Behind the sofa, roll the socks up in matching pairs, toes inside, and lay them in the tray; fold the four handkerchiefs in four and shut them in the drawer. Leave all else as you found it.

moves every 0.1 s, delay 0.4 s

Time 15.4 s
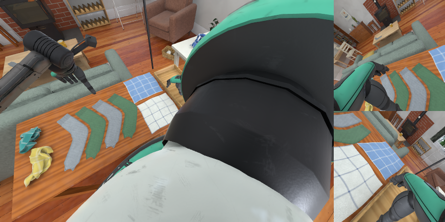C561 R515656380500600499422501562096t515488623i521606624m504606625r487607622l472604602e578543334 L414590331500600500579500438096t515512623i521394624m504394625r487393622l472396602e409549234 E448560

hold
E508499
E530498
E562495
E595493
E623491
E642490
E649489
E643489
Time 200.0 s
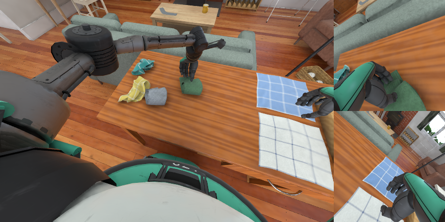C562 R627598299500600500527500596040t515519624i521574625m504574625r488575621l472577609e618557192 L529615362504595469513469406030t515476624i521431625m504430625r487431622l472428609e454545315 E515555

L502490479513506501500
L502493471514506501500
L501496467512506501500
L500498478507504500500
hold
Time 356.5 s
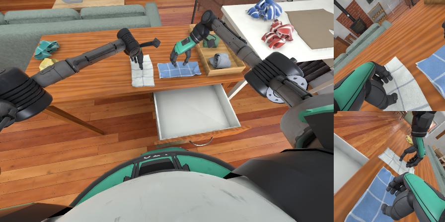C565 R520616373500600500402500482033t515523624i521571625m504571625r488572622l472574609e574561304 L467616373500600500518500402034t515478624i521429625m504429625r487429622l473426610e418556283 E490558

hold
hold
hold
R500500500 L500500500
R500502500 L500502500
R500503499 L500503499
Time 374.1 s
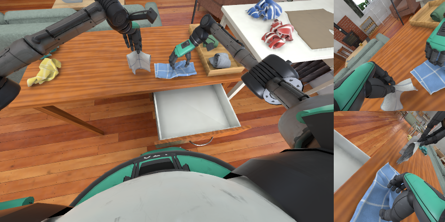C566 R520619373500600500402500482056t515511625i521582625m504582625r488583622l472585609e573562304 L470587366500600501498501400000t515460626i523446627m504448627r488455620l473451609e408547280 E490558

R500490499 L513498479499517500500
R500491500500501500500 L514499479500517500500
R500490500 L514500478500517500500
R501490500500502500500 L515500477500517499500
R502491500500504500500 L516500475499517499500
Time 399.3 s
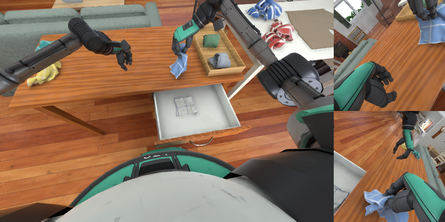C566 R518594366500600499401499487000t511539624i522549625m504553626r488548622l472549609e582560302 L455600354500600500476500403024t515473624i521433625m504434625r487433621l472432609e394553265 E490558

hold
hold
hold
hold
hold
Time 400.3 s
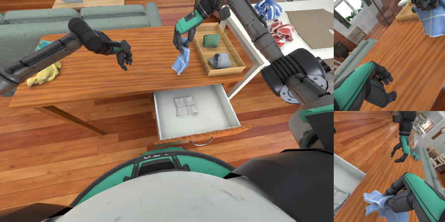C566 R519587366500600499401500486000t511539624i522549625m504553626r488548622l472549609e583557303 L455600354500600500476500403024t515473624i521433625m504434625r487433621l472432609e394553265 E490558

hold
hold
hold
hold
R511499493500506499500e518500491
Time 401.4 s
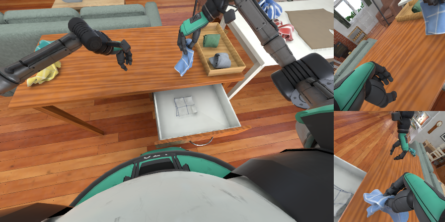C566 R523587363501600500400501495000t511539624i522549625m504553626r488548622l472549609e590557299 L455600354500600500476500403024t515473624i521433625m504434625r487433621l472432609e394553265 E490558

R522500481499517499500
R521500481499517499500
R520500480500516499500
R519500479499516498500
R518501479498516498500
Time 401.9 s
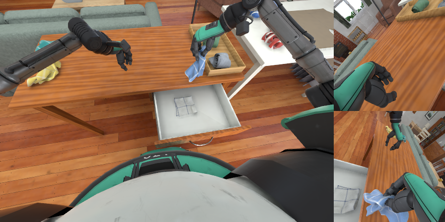C566 R536587354503600499403503526000t511539624i522549625m504553626r488548622l472549609e608556285 L455600354500600500476500403024t515473624i521433625m504434625r487433621l472432609e394553265 E490558

R518503479497516498500t506521492
R518505477497516498500
R518506476497516498500
R518508476497516498500
R517510477497516497500
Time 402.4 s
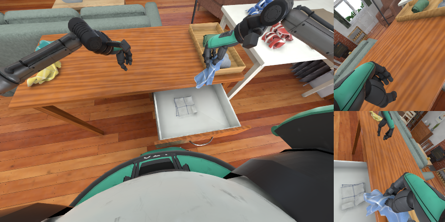C566 R548588342505600496418507556000t511539624i522549625m504553626r488548622l472549609e621546271 L455600354500600500476500403024t515473624i521433625m504434625r487433621l472432609e394553265 E490558

R516511477497516497500
R514512477498516498500
R513513477498516498500
R511514478497515498500
R510516479497514498500
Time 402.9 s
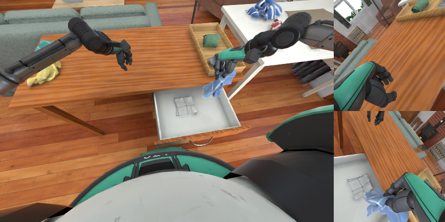C566 R558592330508599489438513577000t511539624i522549625m504553626r488548622l472549609e627525258 L455600354500600500476500403024t515473624i521433625m504434625r487433621l472432609e394553265 E490558

R509520480497512499500
R509524481497510499500
R508528482498509499500
R507531482498510499500
R506534482497510499500
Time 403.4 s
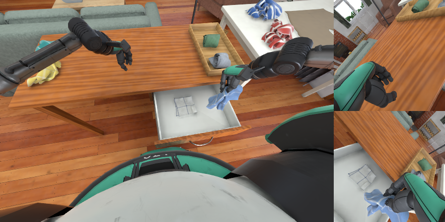C566 R564600318507598483462519591000t511539624i522549625m504553626r488548622l472549609e626511251 L455600354500600500476500403024t515473624i521433625m504434625r487433621l472432609e394553265 E490558

R505533484497509499500
R503521490498506499500
R500507496500502499500
hold
hold
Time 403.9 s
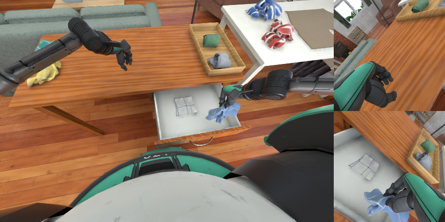C566 R567614309505597478477523595000t511539624i522549625m504553626r488548622l472549609e627514252 L455600354500600500476500403024t515473624i521433625m504434625r487433621l472432609e394553265 E490558

hold
hold
hold
hold
hold
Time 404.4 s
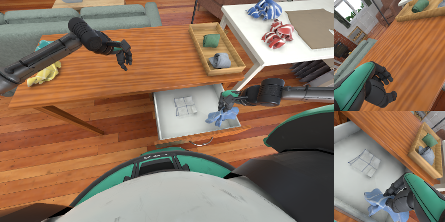C566 R568620306505597476482524595000t511539624i522549625m504553626r488548622l472549609e627517253 L455600354500600500476500403024t515473624i521433625m504434625r487433621l472432609e394553265 E490558

hold
hold
hold
hold
hold
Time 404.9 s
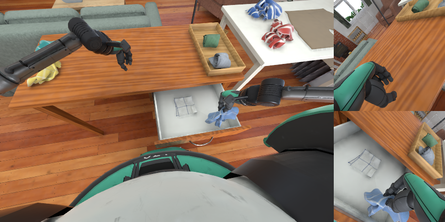C566 R568620306505597476482524595000t511539624i522549625m504553626r488548622l472549609e627517253 L455600354500600500476500403024t515473624i521433625m504434625r487433621l472432609e394553265 E490558

hold
hold
hold
R499507500
R498515500501500501500
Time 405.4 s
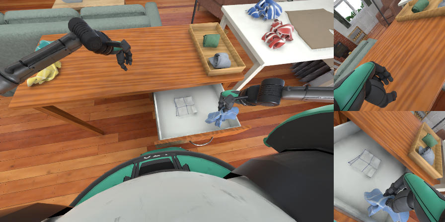C566 R568620306505597476482524595000t511539624i522549625m504553626r488548622l472549609e627517253 L455600354500600500476500403024t515473624i521433625m504434625r487433621l472432609e394553265 E490558

R497517500502500501500
R498516501
R498514502502501500500
R498513502502501500500
R498511504502500500500
R499510507503500500500
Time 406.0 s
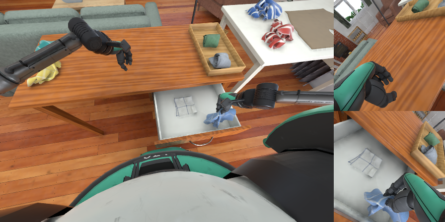C566 R567624306504597477482523596000t511539624i522549625m504553626r488548622l472549609e627521254 L455600354500600500476500403024t515473624i521433625m504434625r487433621l472432609e394553265 E490558

R499509511504500501500
R498508513503500501500
R497508514503500500500
R497508515503500500500
R498508514504500501500
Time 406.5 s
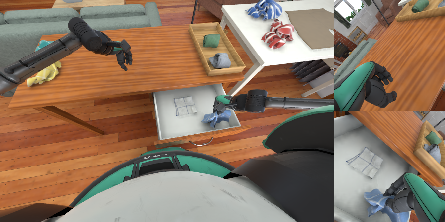C566 R566631309504598481483519597000t511539624i522549625m504553626r488548622l472549609e627528257 L455600354500600500476500403024t515473624i521433625m504434625r487433621l472432609e394553265 E490558

R498508513505500501500
R498509511505500501500
R498509511505500501500
R498509512505500501500
R498509512506500501500
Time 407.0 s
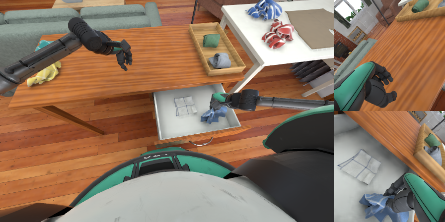C566 R565636315503599486482514597000t511539624i522549625m504553626r488548622l472549609e627536259 L455600354500600500476500403024t515473624i521433625m504434625r487433621l472432609e394553265 E490558

R498509511506500501500
R498509511505500501500
R498509512505500500500
R498509512506500500500
R498508512507500501500
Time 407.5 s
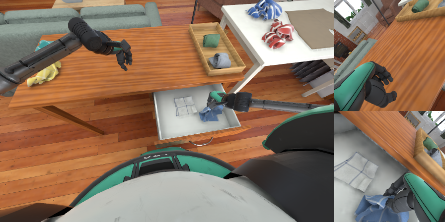C566 R563641323500600496482504598000t511539624i522549625m504553626r488548622l472549609e626542260 L455600354500600500476500403024t515473624i521433625m504434625r487433621l472432609e394553265 E490558

R498508512506500502500
R498509511506500501500
R498508511506500501500
R498504507
hold
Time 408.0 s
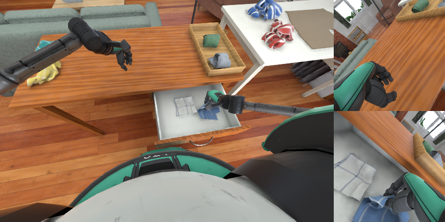C566 R562645329499600505482495598000t511539624i522549625m504553626r488548622l472549609e624549261 L455600354500600500476500403024t515473624i521433625m504434625r487433621l472432609e394553265 E490558

R501500500
hold
hold
hold
R500500501501500500500
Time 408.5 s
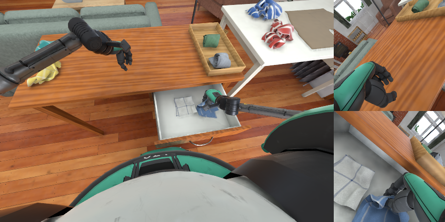C566 R561649334497599513482486597000t511539624i522549625m504553626r488548622l472549609e622554261 L455600354500600500476500403024t515473624i521433625m504434625r487433621l472432609e394553265 E490558

R500502503502500500500
R500503504503500500500
R500503504503500500500
R500502504504500501500
R500502505504500501500
R501503505503500500500
R500503504503500500500
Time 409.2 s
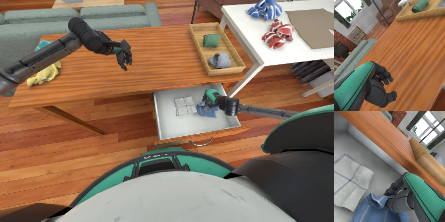C566 R562650335497599516482483597000t511539624i522549625m504553626r488548622l472549609e622555261 L455600354500600500476500403024t515473624i521433625m504434625r487433621l472432609e394553265 E490558

R500503504503500500500
R500503505503500501500
R501503505503500501500
R501503504504500501500
R500503504504500500500
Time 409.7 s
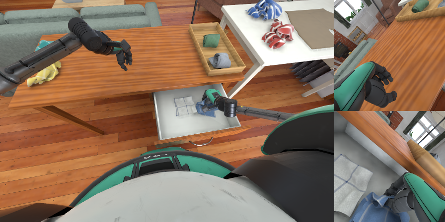C566 R562652338496597522483478596000t511539624i522549625m504553626r488548622l472549609e621558260 L455600354500600500476500403024t515473624i521433625m504434625r487433621l472432609e394553265 E490558

R500503504504500500500
R501503505503500501500
R500502503502500501500
hold
hold
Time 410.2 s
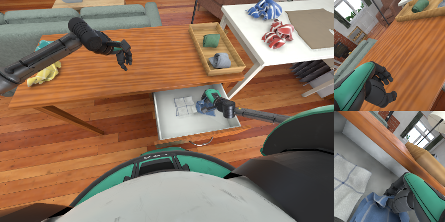C566 R562653341495596528483471594000t511539624i522549625m504553627r488548622l472549609e620561259 L455600354500600500476500403024t515473624i521433625m504434625r487433621l472432609e394553265 E490558

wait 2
R500500501501500500500t505517494i498494497m500495497r500502500l500503500e500498503
R500499502t504503498i499505500m500504498r500507500l499509501e500499503
R500498503501500500500t504490500i499510500m500514500r500517500l500519500
R500499502501500500500t504486500i500516500m500514499r500514500l500516500
R500498502502500500500t503484501i500516500r500508499
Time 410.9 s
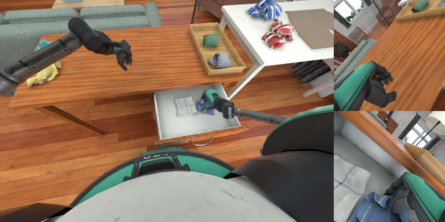C566 R562654342494595531483469594000t511539624i522549625m504553627r488548622l472549609e619563259 L455600354500600500476500403024t515473624i521433625m504434625r487433621l472432609e394553265 E490558

R500498501t500492500i500510500r500507500l501506499
R500497500501500500500t500498500i500503500m500501500r500505500
R500497500501500500500l500502500
R500497500502500501500
R500497500
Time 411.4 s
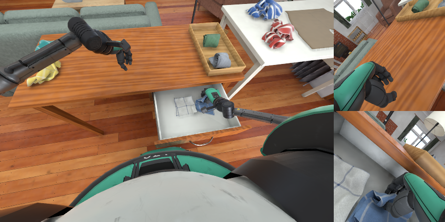C566 R562653343494594533483467593022t515528624i521564625m504567625r488563622l472567610e619563259 L455600354500600500476500403024t515473624i521433625m504434625r487433621l472432609e394553265 E490558

R500496500501500500500
R500496500
R500496500501500500500
R500495499502500500500
hold
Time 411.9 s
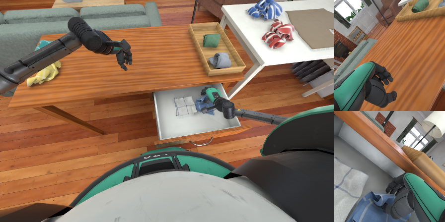C566 R562652343494593535483464592027t515526624i521568625m504568625r488568622l472570609e619562259 L455600354500600500476500403024t515473624i521433625m504434625r487433621l472432609e394553265 E490558

hold
R500500500
hold
hold
hold
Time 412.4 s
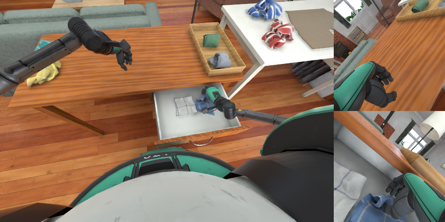C566 R562650343494593537483462591027t515526624i521568625m504568625r488568622l472570609e620561259 L455600354500600500476500403024t515473624i521433625m504434625r487433621l472432609e394553265 E490558

hold
R501492498497500500500
R503484495494500500500
R505481493493500500500
R505484491493500499500
R506486491493499499500
R507487491491499499500
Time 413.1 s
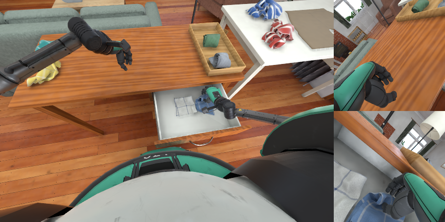C566 R562649343494593536483464592027t515526624i521568625m504568625r488568622l472570609e620560259 L455600354500600500476500403024t515473624i521433625m504434625r487433621l472432609e394553265 E490558

R509488490490500499500
R510490489490500498500
R511492488490500498500
R511493488491500498500
R508496492494500499500
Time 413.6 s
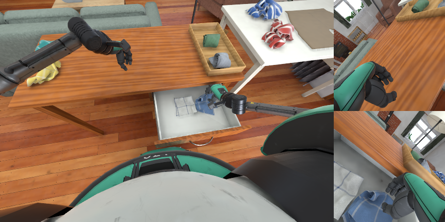C566 R565641338495597523482477596026t515526624i521568625m504568625r488568622l472570609e624548260 L455600354500600500476500403024t515473624i521433625m504434625r487433621l472432609e394553265 E490558

hold
hold
hold
hold
R503504502501494498500t500501500i500499500m500499500r500499500l500499500
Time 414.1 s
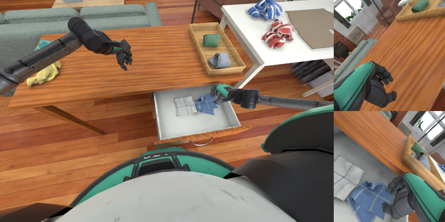C566 R571637332498600507482493598026t515526624i521568625m504568625r488568622l472570609e626538259 L455600354500600500476500403024t515473624i521433625m504434625r487433621l472432609e394553265 E490558

R506509504501487496500t500504500i500498500
R507511504501484495500t500501500i500499500
R508511504501484495500t500505499i500497499m500499499
R508511503500484495500t500499500i500501500m500499500
R508511503500484495500i500501500
R508511504501484495500m500500501
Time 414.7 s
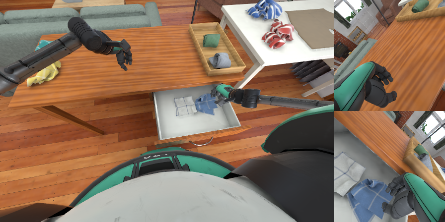C566 R572639333500600507473493596025t515527624i521567625m504567625r488567622l472569609e626539259 L455600354500600500476500403024t515473624i521433625m504434625r487433621l472432609e394553265 E490558

R507510504502485495500
R504506502501491497500
R502502501
R501500500500499500500
hold
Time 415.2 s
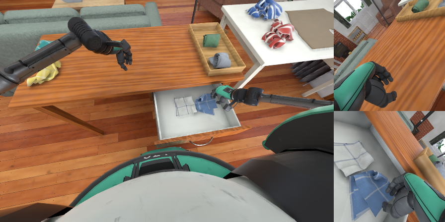C566 R576645334507599509448496585023t515528624i521566625m504566625r488567622l472569609e626542260 L455600354500600500476500403024t515473624i521433625m504434625r487433621l472432609e394553265 E490558

hold
hold
R500502499
R500504499
R500505498
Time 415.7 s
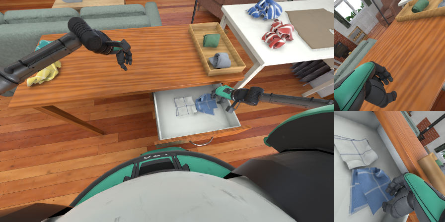C566 R577647335509599511438497578024t515528624i521567625m504566626r488567622l472569609e625542261 L455600354500600500476500403024t515473624i521433625m504434625r487433621l472432609e394553265 E490558

R500505498
R500506498
R500505499
R500505499
R501505499
R501506498
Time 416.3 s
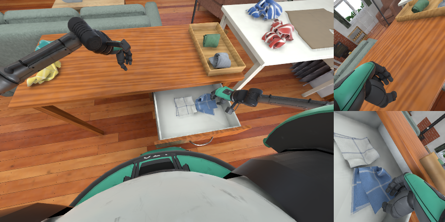C566 R578649335509599511438497578024t515528624i521567625m504566626r488567622l472569609e625544261 L455600354500600500476500403024t515473624i521433625m504434625r487433621l472432609e394553265 E490558

R501506498
R500505499
R500503500500500499500
hold
hold
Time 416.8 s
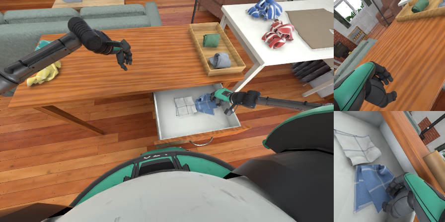C566 R578652334509599511438497579024t515528624i521567625m504566626r488567622l472569609e625546261 L455600354500600500476500403024t515473624i521433625m504434625r487433621l472432609e394553265 E490558

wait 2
R500501500
R500502500
R500502500
R500502500
R500502500
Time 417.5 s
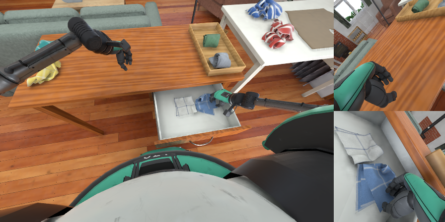C566 R578654334510599511438498579024t515528624i521567625m504566626r488567622l472569609e624547261 L455600354500600500476500403024t515473624i521433625m504434625r487433621l472432609e394553265 E490558

R500502500
R500503500
R500503500
R501502500
R501502500
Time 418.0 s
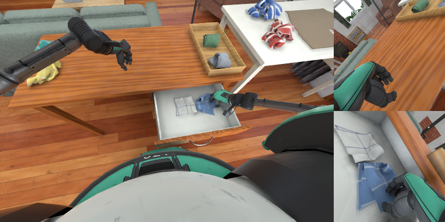C566 R578655334510599511438498579024t515528624i521567625m504566626r488567622l472569609e624548261 L455600354500600500476500403024t515473624i521433625m504434625r487433621l472432609e394553265 E490558

hold
Ri500500501
hold
hold
hold
Rt500504501i500495500m500494500r500495500l500494500
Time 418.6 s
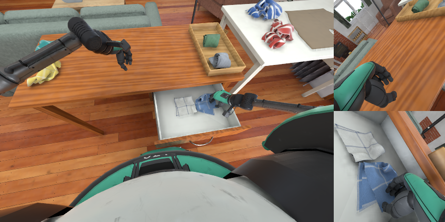C566 R578656334509599511438497579023t515528624i521566625m504566626r488567622l472569609e624549261 L455600354500600500476500403024t515473624i521433625m504434625r487433621l472432609e394553265 E490558

Ri500494500
Ri500494500m500494500r500495500l500494500
Rt500506500i500493500m500494500r500495500l500494500
R501503499t500506500i500493500m500494500r500495500l500494500
Rt500506499i500493499m500494499r500495500l500494500
Rt500506499i500492499m500494499r500494500l500494500
Rt500506500i500493499m500494500r500495500l500494500
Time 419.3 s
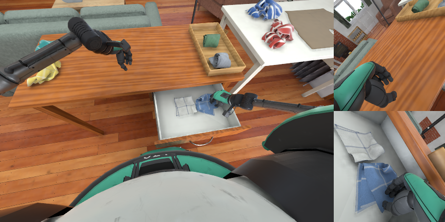C566 R578656334509599511438497579014t515531625i521561626m504560626r488562622l472563609e624549261 L455600354500600500476500403024t515473624i521433625m504434625r487433621l472432609e394553265 E490558

Rr500494500l500494500
Rt500504500i500495499m500495500r500494500l500495500
Rt500506500i500496499r500494500
R501502499t500507499
Rt500506498
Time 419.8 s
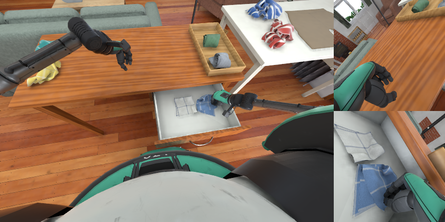C566 R578656334509599511438497579000t515540625i521551626m504551626r488553622l472553610e624549261 L455600354500600500476500403024t515473624i521433625m504434625r487433621l472432609e394553265 E490558

R501503499t502518494i499490496m501494497
Rt503526489i498485494m501492496
Rt504529487i498483492m501492495
Rm500492496
hold
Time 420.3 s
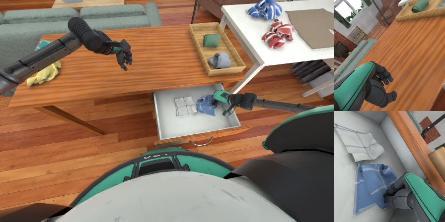C566 R578656334510599511438497579000t515542626i521550626m504549626r488547622l472549610e624549261 L455600354500600500476500403024t515473624i521433625m504434625r487433621l472432609e394553266 E490558

hold
hold
hold
hold
hold
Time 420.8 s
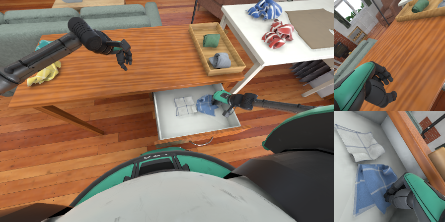C566 R578656334509599511438497579000t512546624i520550626m502547625r488547622l472549610e624549261 L455600354500600500476500403024t515473624i521433625m504434625r487433621l472432609e394553266 E490558

hold
hold
R501503500
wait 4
R500494500500500501500t505525489m503493496
R499488499t505524490i499484493
R498484499500500501500t505522490i499484493m502493496
R498484498499500501500t503522490m500493496
R497483498499500502500t503521491i497484493
R497483498t500497501i497500500m499503500r500504500l500503500
R497484498500500502500t501496500l500504500
